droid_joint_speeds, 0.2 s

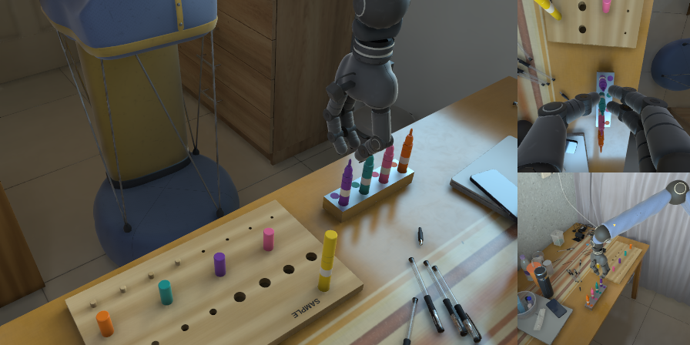R joints 119 3 -128 78 -60 37 -18, 868 63 164, -4 1 -100, -100 -4 4, 11, tips 0 -18 177, 15 17 178, -15 16 178. Torso joints 553. Base. Camera 1369 -461 686, -65 42 -64, 54 84 0

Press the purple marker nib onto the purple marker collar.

[-0.15, -0.31, -0.11, -0.53, -0.49, 0.42, -0.46, 0.92, 0.000, 0.000, 0.000, 0.000, 0.000, 0.000, 0.000, 0.000, 0.000, 0.000, 0.000, 0.000, 0.00]
